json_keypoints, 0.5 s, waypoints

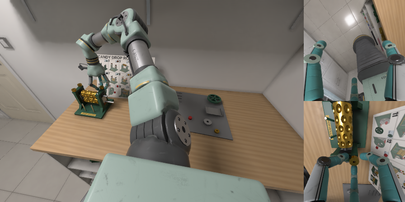R 444 -612 164, 1 1 -100, -52 -86 -1, 33, tips 0 -24 146, 21 12 147, -21 12 147. L 453 11 433, 0 0 -100, 0 -100 0, 142, tips 0 82 147, 71 -41 147, -71 -41 147. Base. Head -80 42. Camera 41 -85 581, 13 -73 -67, -98 -18 0
{"right": {"points": [443.2, -612.2, 284.2, 457.8, -589.0, 164.4, 430.5, -634.2, 164.0], "thumb": [0.0, -24.5, 146.4], "index": [21.2, 12.1, 146.5], "middle": [-21.4, 11.7, 146.6]}, "left": {"points": [452.8, 10.6, 552.6, 452.6, -70.2, 432.5, 452.5, 91.9, 432.7], "thumb": [0.0, 82.0, 146.6], "index": [71.1, -41.0, 146.5], "middle": [-71.1, -41.0, 146.5]}, "base": [0.0, 0.0, 0.000], "head": [-1.394, 0.734]}

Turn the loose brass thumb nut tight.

{"right": {"points": [443.3, -612.9, 284.5, 437.7, -594.4, 164.6, 451.2, -629.2, 164.4], "thumb": [0.0, -20.7, 145.4], "index": [15.7, 8.8, 144.6], "middle": [-15.0, 8.4, 144.7]}, "left": {"points": [452.6, 10.4, 552.7, 452.3, -70.5, 432.6, 452.3, 91.6, 432.9]}, "base": [0.1, 0.0, 0.000], "head": [-1.392, 0.734]}
